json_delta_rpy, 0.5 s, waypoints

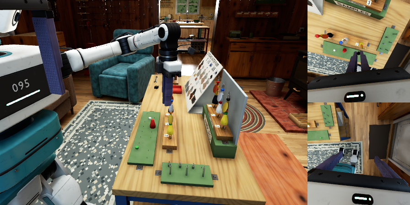R 359 -169 1199, 0 0 -100, 0 -100 0, 128. L 457 328 991, -1 -1 -100, 58 -81 0, 12. Base. Camera 606 -350 1318, -26 86 -43, 96 29 0

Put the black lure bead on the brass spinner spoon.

{"right": {"position": {"x": -0.2, "y": 0.0, "z": 0.1}, "rotation": {"roll": 0.1, "pitch": 0.0, "yaw": 0.0}}, "left": {"position": {"x": 18.0, "y": -9.1, "z": 3.9}, "rotation": {"roll": 0.2, "pitch": -0.4, "yaw": 2.8}, "grip": 0.00}}
